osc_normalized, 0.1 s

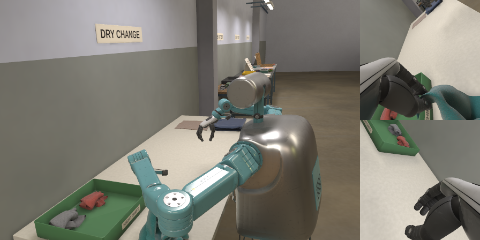R 476 -312 1003, 4 3 -100, 81 58 5, 32, tips 16 23 124, 21 70 125, 4 71 126. L 445 269 979, 8 -11 -99, -54 83 -13, 0, tips 14 -34 125, 21 -50 126, 2 -49 126. Base. Camera -203 1063 1539, 51 -82 -26, -86 -51 -5

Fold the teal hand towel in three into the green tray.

[0.000, 0.000, 0.000, 0.000, 0.000, 0.000, 0.32, 0.000, 0.000, 0.000, 0.000, 0.000, 0.000, 0.000, 0.000, 0.000, -0.015, -0.020, 0.088, -0.019, -0.019, 0.038, 1.00, 0.000, 0.000, 0.000, 0.000, 0.000, 0.000, 0.000, 0.000, 0.000, 0.000, 0.000, 0.000]
